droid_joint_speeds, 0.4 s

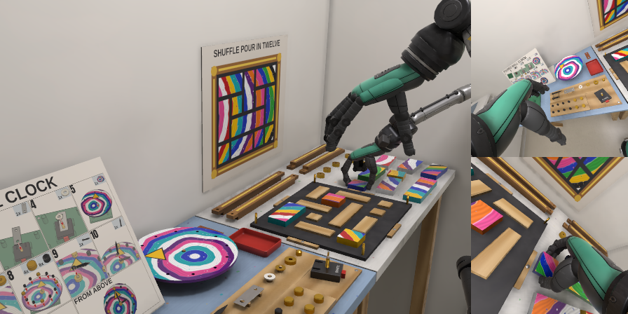R joints 103 95 -123 129 33 -53 74, 410 -367 16, 1 0 -100, 96 -29 1, 46, tips 15 17 125, 24 78 126, 6 78 125, -10 41 63, -21 39 58. L joints 41 79 8 132 85 -101 40, 377 309 337, 0 0 -100, -100 0 0, 96, tips 15 12 123, 21 -106 124, 4 -106 125, -13 -107 122, -28 -104 102. Torso joints 251. Base. Camera 364 1119 574, 26 -91 -32, -96 -28 1

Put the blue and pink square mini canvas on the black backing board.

[0.07, 0.21, 0.29, 0.22, 0.48, 0.00, -0.75, 0.69, 0.001, 0.003, -0.001, 0.000, -0.007, -0.002, 0.000, -0.007, -0.001, 0.000, 0.000, -0.008, -0.001, 0.001, -0.005, 0.00, 0.00, 0.00, 0.00, 0.00, 0.00, 0.00, 0.00, 0.000, 0.000, 0.000, 0.000, 0.000, 0.000, 0.000, 0.000, 0.000, 0.000, 0.000, 0.000, 0.000, 0.000, 0.000, 0.000, 0.000, 0.000, 0.000]
